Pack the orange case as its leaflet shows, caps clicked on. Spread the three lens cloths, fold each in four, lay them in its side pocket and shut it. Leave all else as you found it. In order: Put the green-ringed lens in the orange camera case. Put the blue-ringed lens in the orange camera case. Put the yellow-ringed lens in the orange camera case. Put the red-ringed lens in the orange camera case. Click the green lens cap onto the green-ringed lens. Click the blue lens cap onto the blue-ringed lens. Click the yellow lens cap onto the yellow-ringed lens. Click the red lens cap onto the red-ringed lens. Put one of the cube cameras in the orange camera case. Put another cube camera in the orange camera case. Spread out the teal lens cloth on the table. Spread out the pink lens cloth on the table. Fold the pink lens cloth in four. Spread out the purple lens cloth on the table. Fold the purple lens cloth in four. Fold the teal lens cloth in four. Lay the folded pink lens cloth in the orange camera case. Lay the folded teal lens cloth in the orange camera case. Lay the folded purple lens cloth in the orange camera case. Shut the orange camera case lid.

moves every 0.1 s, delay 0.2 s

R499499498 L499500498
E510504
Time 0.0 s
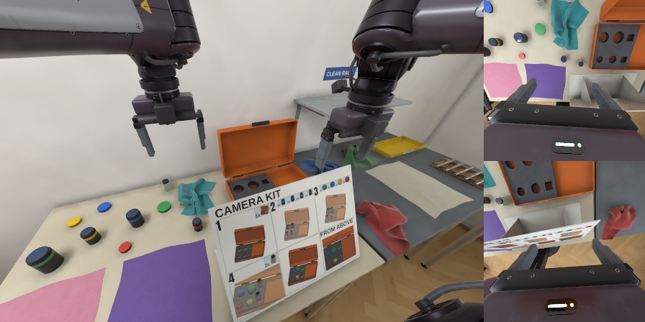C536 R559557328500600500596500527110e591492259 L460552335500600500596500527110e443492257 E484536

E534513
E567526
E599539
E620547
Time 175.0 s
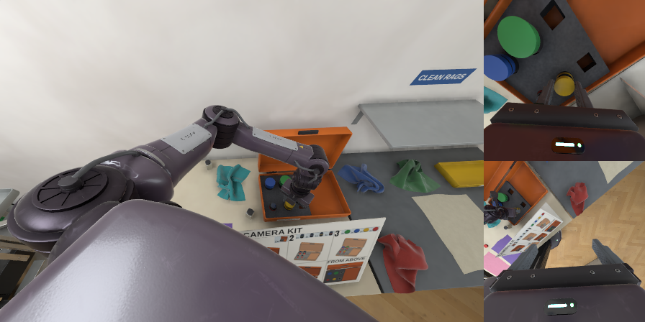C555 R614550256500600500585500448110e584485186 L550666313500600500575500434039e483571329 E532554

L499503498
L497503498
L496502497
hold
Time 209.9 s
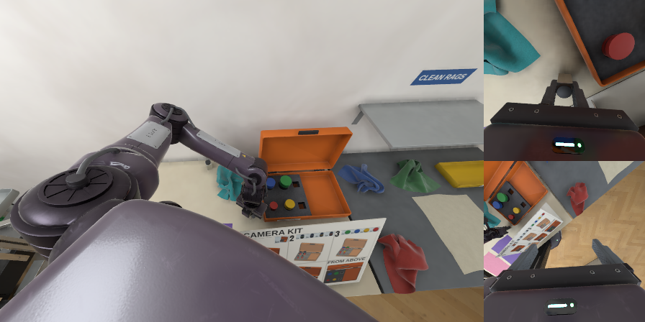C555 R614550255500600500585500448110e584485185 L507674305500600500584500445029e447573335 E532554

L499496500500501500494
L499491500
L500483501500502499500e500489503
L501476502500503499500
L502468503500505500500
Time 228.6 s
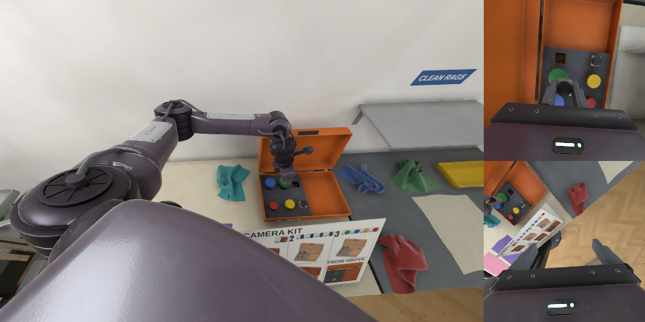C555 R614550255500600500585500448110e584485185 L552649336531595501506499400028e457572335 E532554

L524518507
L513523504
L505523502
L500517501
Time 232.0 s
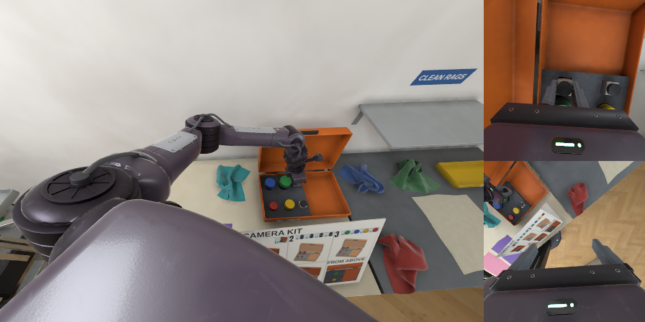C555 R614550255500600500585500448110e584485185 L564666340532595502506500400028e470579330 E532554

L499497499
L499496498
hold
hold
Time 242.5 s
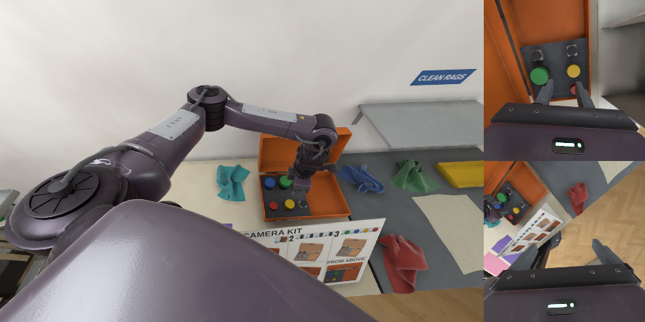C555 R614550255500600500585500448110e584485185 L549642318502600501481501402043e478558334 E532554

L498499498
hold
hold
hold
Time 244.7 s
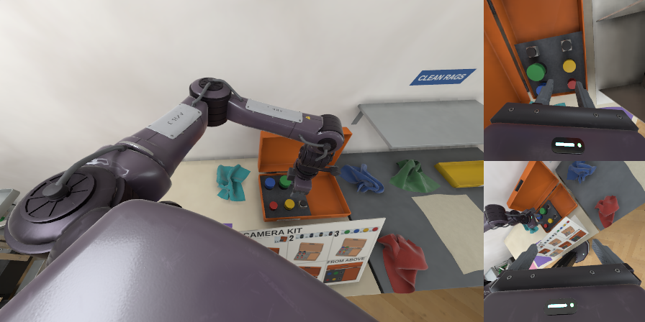C555 R610547253477587543580542457110e587507155 L548641318500600500480500402043e479556334 E532554

R493510507513493506500e518537492
R493514511513492505500e521540496
R491517515512490505500e523538503
R487519519511488504500e525537509
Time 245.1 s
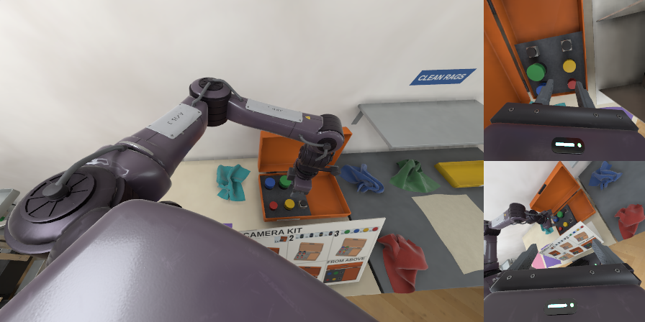C555 R608550256464574557578557475110e594524151 L548641318500600500480500402043e479556334 E532554

R483520523510487502500e526535516
R478521526509485500500e527531522
R472520527507484499500e527526528
R468518527506483498500e526520533
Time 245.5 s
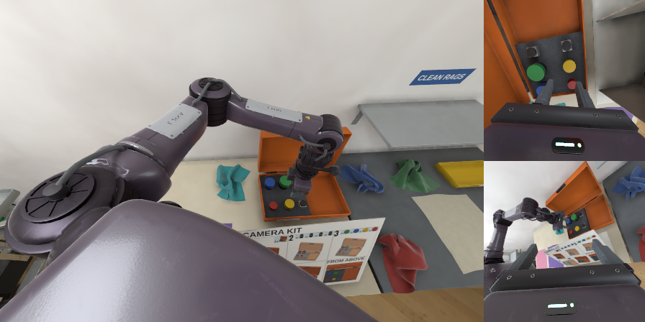C555 R602559265449562560578563501110e604539157 L548641318500600500480500402043e479556334 E532554

R466517526506482495500e524514536
R464516524505481493500e521509538
R463516521504481492500e520503539
R465516518503481490500e517493539
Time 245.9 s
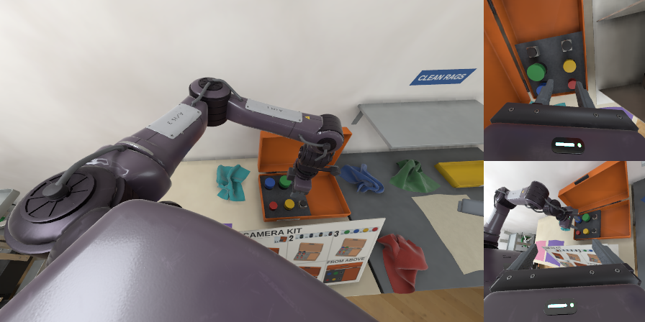C555 R588568277437560550577558528110e615546171 L548641317500600500480500402043e479556334 E532554

R467518514502482488500e512487539
R471518510501483486500e509484539
R476519506500483485500e507480537
R483519503500484485500e502476534
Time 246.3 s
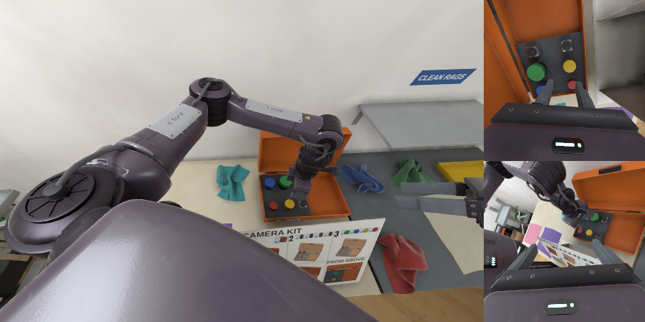C555 R574576285435569533573544552110e621541188 L548641317500600500480500402043e479556334 E532554

R489519501500485484500e499473530
R495518499499487483500e497471526
R501517497498488483500e494470524
R506515496498489484500e492471521
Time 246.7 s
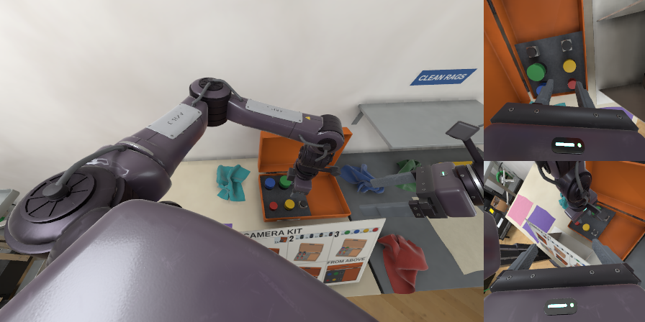C555 R568585286448583518567527569110e621530200 L548641317500600500480500402043e479556334 E532554

R510512495498491484500e490472518
R514510494498492484500e489473515
R516508494498493485500e488474513
R517506494498494486500e487475511
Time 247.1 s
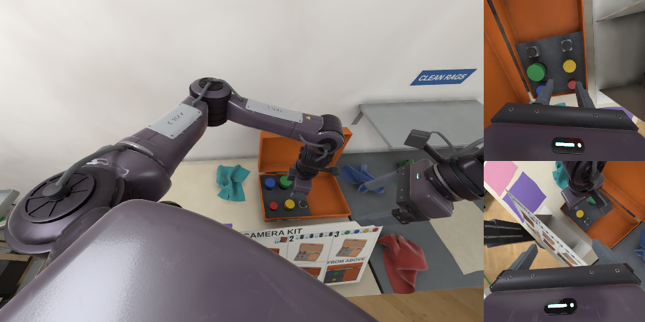C555 R572591284468594508560514579110e617518207 L548641317500600500480500402043e479556334 E532554

R517503494498495487500e487478509
R517501495498496489500e488481508
R516500495498497491500e489484507
R513499495498498492500e491487506
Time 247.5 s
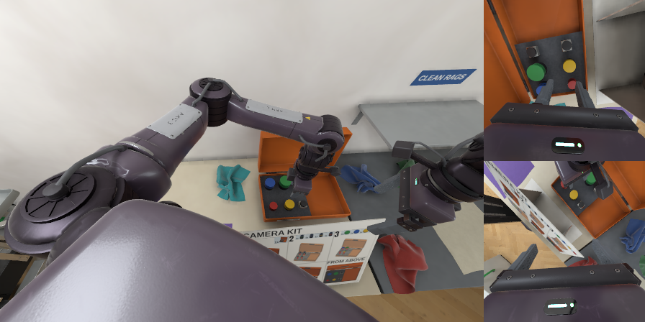C555 R580594282487599503555504584110e612508210 L548641317500600500480500402043e479556334 E532554

R510499496499499493500e492490505
R507499497499499495500e494493504
R504499498e496496504
R501499499500500499500
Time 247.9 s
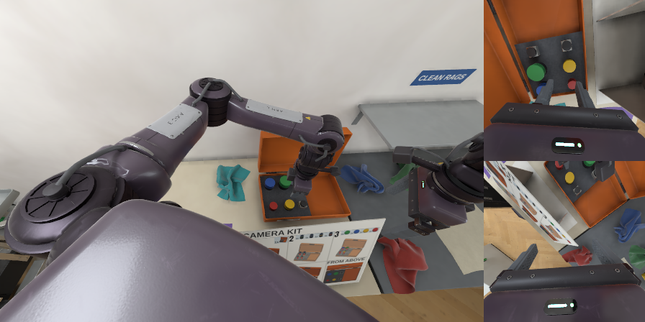C555 R586594280498600500552500585110e608503210 L548641317500600500480500402043e479556334 E532554

hold
R498499499
hold
hold
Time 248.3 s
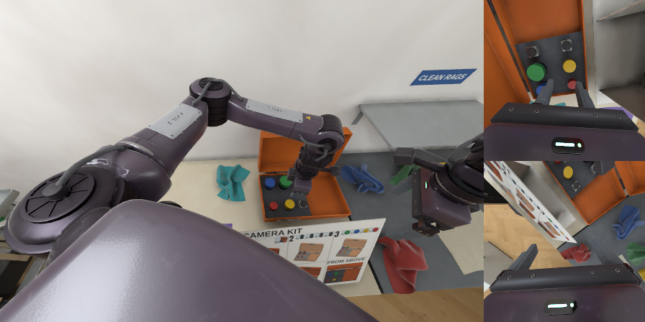C555 R587594280500600500552500585110e608503210 L548641317500600500480500402043e479556334 E532554

hold
hold
R497498499
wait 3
R498500500 B500501504
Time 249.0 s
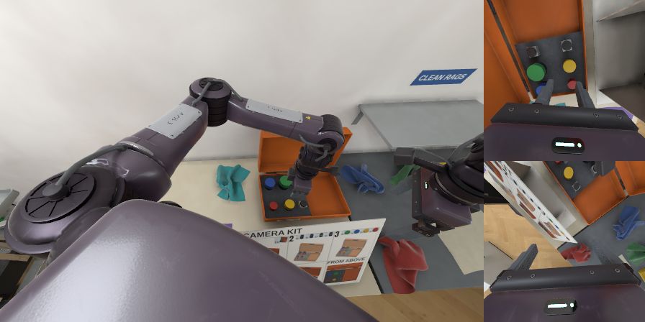C555 R587593280500600500552500585110e608503210 L548641317500600500480500402043e479556334 E532554

B499505514
B498510527
B498515539
B497519551
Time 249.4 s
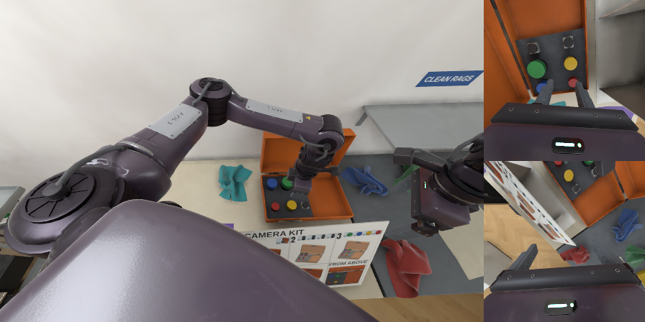C554 R586594280499600500552500585110e606503211 L547641317499600501480500402043e477556335 E531554

B496522560
B496524567
B495526570
B495527572
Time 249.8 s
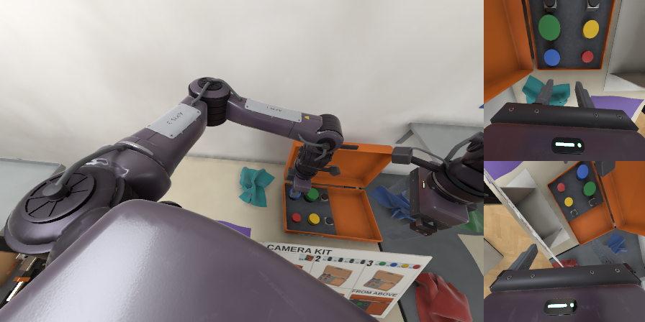C555 R586594280500600500552500585110e608502210 L547641317500600500480500402043e478556334 E532554

L499499498 B495526572
B495524569
R499499499 B495522563
B497520554
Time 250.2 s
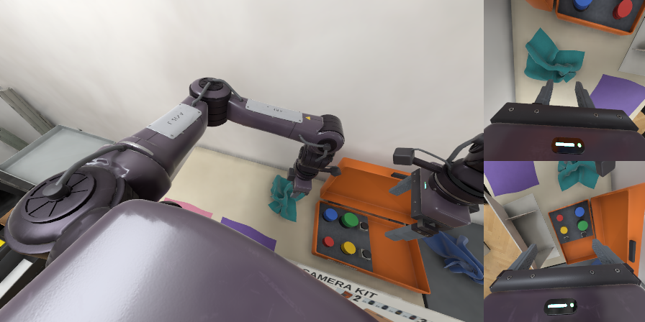C555 R587594280500600500552500585110e608503210 L548641317500600500480500402043e479556333 E532554

B498516544
B498512533
B498507520
hold
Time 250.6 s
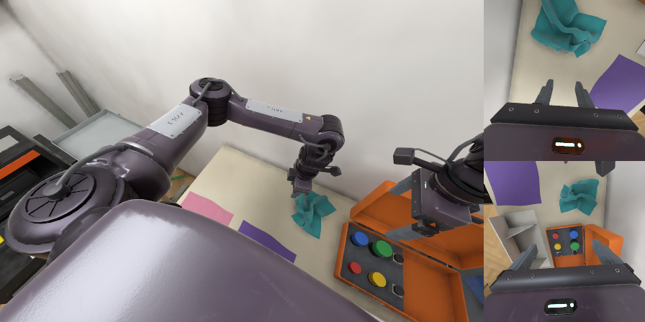C555 R587593280500600500552500585110e609502210 L548641317500600500480500402043e480556333 E532554

hold
hold
hold
hold
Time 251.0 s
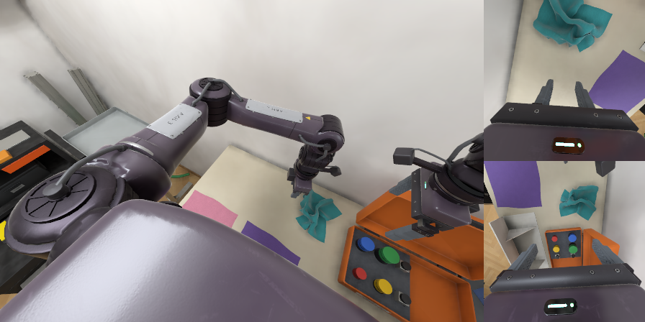C555 R587594280500600500552500585110e608503211 L548641317500600500480500402043e479556334 E532554

hold
hold
hold
hold
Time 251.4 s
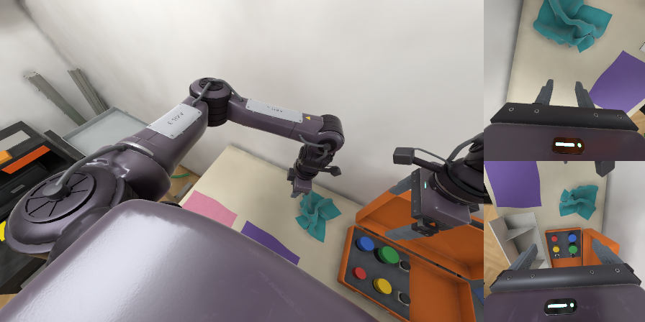C555 R587594280500600500552500585110e608503210 L548641317500600500480500402043e479556334 E532554

E497500
E479500
E449500
E417500
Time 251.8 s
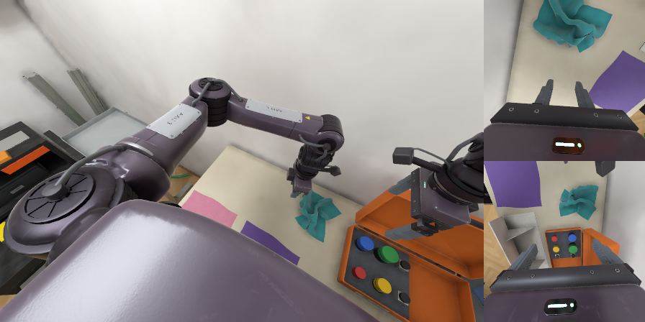C555 R586594282500600500550500587110e608503213 L546641318500600500482500402043e477556333 E530554

E397500
E396500
E415500
E448500
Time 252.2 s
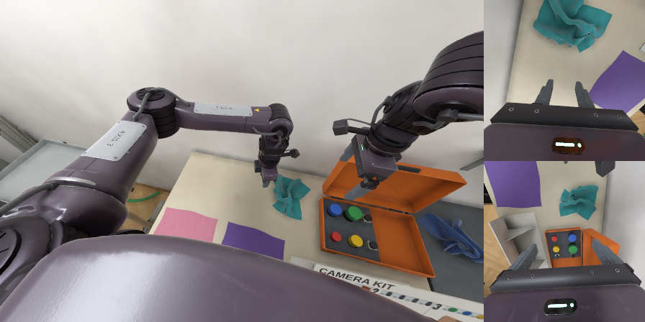C555 R560594312500600500513500599110e607503256 L509641330499600500521500402043e439556317 E508554

hold
hold
hold
hold
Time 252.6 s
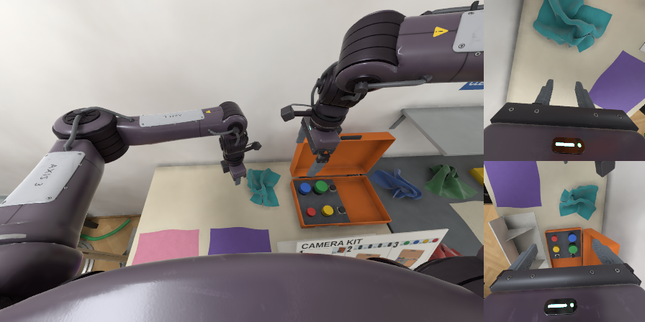C555 R544594321500600500495500600110e601503275 L491641330499600500538500408043e425556305 E497554

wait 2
R499501499500500500460 L500500499500501500494
R500504499500500500460 L501502498500503500500e503495501
R501508499500500500460 L503504497500506500500e506491502
R501512498e502510508 L505505497500509500500e509489503
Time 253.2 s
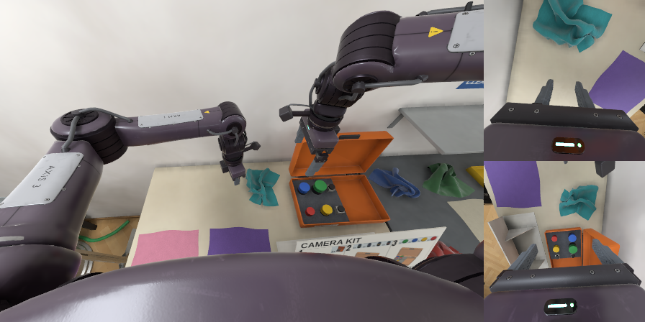C555 R544595321500600500495500600109e601503276 L491642330499600500536500407043e425555305 E497554

R502518498500500500460e505517511 L507507497500512500494e510494503
R503521499500500500460e504516511 L509509496500515500494e511500502
R503522499 L510510496500516500494
R503523499e502514510 L510510496500516499500
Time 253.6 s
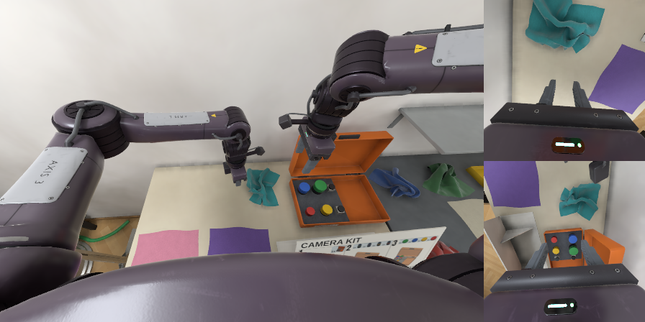C555 R545602321499600500495500600052e603508279 L495645329499600500519500402031e429553306 E497554

R503523499e504518510 L509510496500515499500
R503522499e503518510 L510510495500515500500
R503522499e503518509 L510510496500516500500
R503522499e503519509 L510510496500516500500
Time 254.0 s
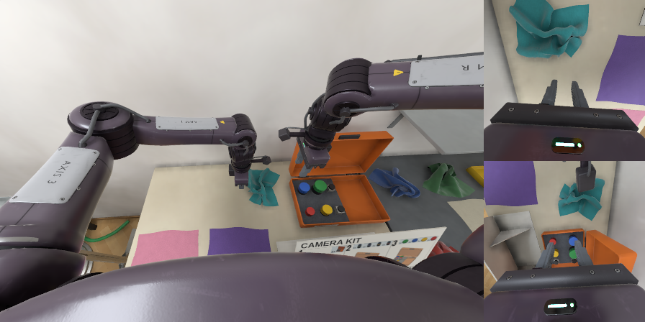C555 R547613322500600500495500600040e605515283 L500650327500600500495500400028e435554307 E497554

R503522499e502517508 L510510496500516499500
R503522499e502517507 L509510496501516499500
R503522499e502520507 L509510496501515500500
R503522499e500517507 L509511496500515500500
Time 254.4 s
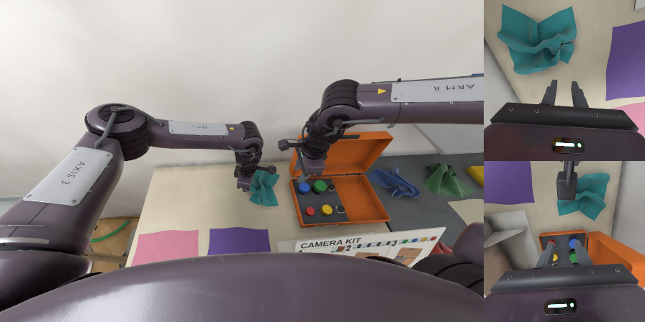C555 R549623322500600500495500600040e606523286 L504655326500600500470500405028e439555307 E497554

R503523498501499500500e500517506 L512516496500515500500
R503522499e501519505 L512522497500513500500
R502518499500500500500e500517505 L512523498500510499500
R501513499e499510504 L509520499500507499500
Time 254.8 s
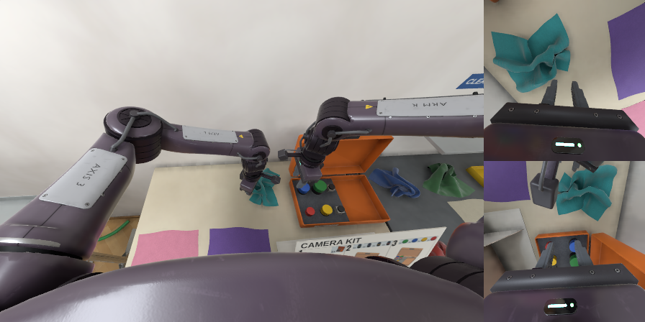C555 R551634322500600500494500600040e608531288 L510662325500600500450500414028e447558306 E497554

R500508499 L505514499501504500500
R500505498 L503508498501502500500
L501504498
R499500499
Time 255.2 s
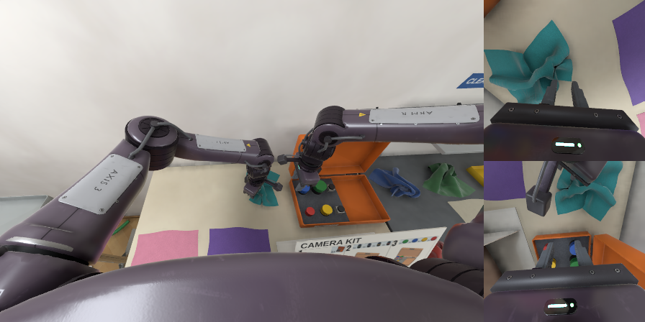C555 R551638322500600500494500600040e607534288 L513669325500600500443500418028e452562305 E497554

hold
hold
L498500499
L497502498
L496506496500501500500
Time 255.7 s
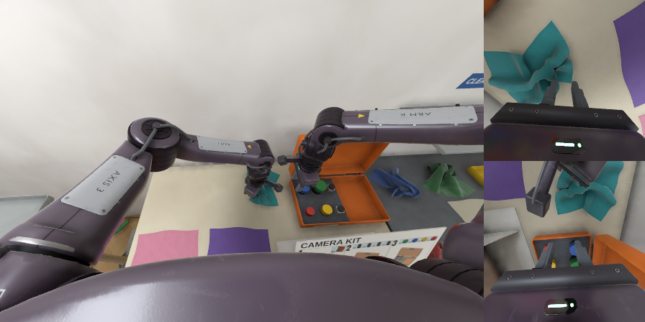C555 R551638322500600500494500600040e607534289 L513670325500600500443500418028e452562305 E497554

L496509494
L496511494
L496512495
L497513497
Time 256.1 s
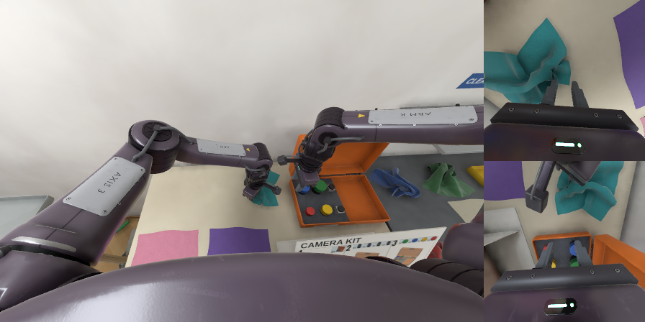C555 R551638322500600500494500600040e607534289 L512674323500600500442500418028e451565305 E497554

L499512500
L502508504
L504504506
L504502505
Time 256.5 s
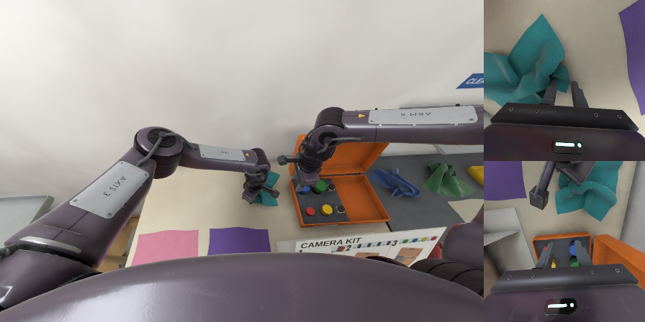C555 R551638322500600500494500600040e608534289 L512679324500600500442500418028e453568304 E497554

L502501502
L500500501
hold
hold
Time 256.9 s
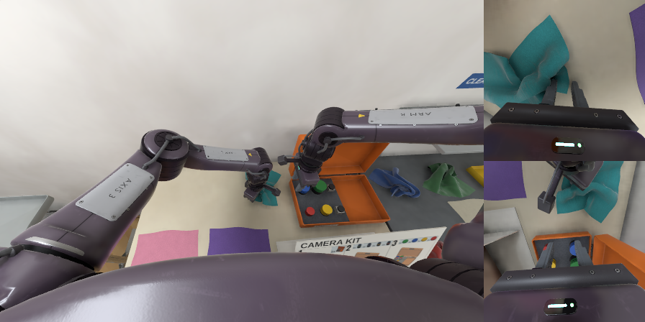C555 R551638322500600500494500600040e607534289 L513680326500600500442500418028e455569303 E497554

hold
L499500499
L499501499
L499502499
L499503499
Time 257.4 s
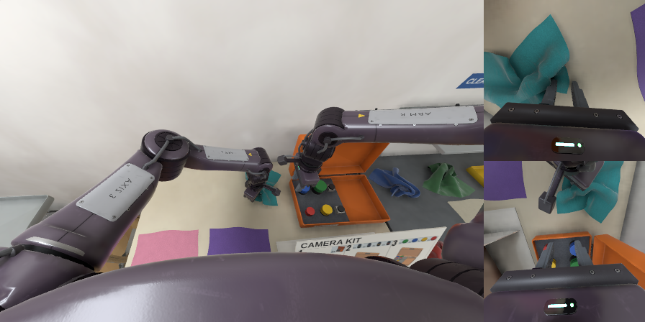C555 R551638322500600500494500600040e607534289 L513680326500600500442500418028e455569303 E497554

hold
hold
L499502498499500500496
hold
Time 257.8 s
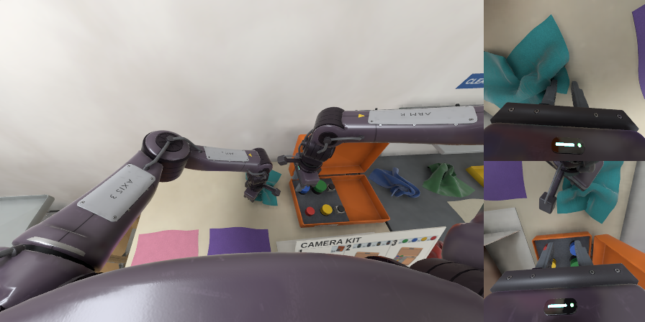C555 R551638322500600500494500600040e608534289 L513681326500600501443501418028e456569303 E497554

L498502498500500500492
hold
hold
L498502498
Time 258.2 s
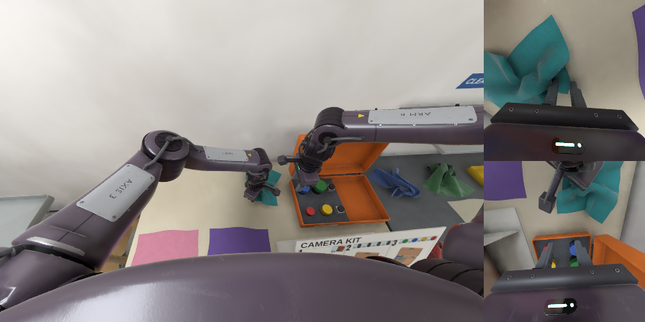C555 R551639322500600500494500600040e607534289 L513680326501600501443501418020e455569303 E497554

L498502498499500501495
hold
hold
hold
